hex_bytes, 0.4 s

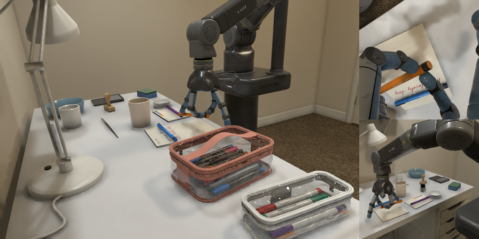R 61 273 755, -2 100 -4, -74 -4 -67, 8, tips 0 -12 132, 91 0 144, 0 12 131, -101 0 140. Camera 329, -2 34 94, 100 6 0

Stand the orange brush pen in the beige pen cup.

80E8295D96848B27FDFFF800800800800800800800800800800800800
